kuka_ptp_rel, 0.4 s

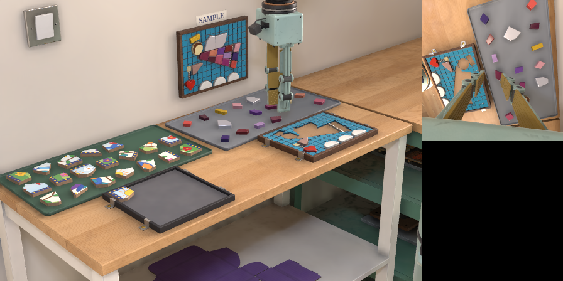R joints 4 25 118 1 38 -74, 658 -38 74, -2 1 -100, 94 -34 -2, 53. Torso joints 28. Camera -598 1236 723, 71 -58 -39, -64 -76 -2

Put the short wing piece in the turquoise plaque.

PTP_REL {A1 2.33, A2 5.16, A3 -10.58, A4 -0.06, A5 5.23, A6 26.51}
